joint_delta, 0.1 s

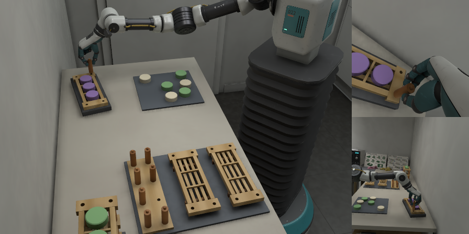R joints 38 55 46 38 -58 5, 452 -755 101, 3 -2 -100, 77 -63 4, 11, tips 15 32 124, 24 59 125, 6 56 125, -10 43 55, -22 42 50. Torso joints 401. Base. Camera 1364 429 912, -63 -48 -61, -61 79 1

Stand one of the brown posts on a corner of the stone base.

R499495488499513495489t501516495i498491497m500492497r500500500l501499501 B500500500
